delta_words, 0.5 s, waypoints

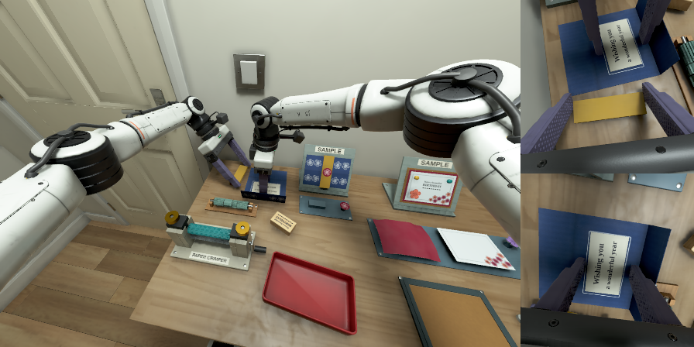R 16 438 393, 0 100 0, -16 0 -99, 67. L -66 432 452, 53 83 -18, -27 -4 -96, 103. Base. Head 1 44. Camera 454, 0 69 72, 100 0 0

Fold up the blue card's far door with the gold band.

R down 11 away 2 close 3 L right 11 down 5 tipaway 0 close 5 B500500500 E500500
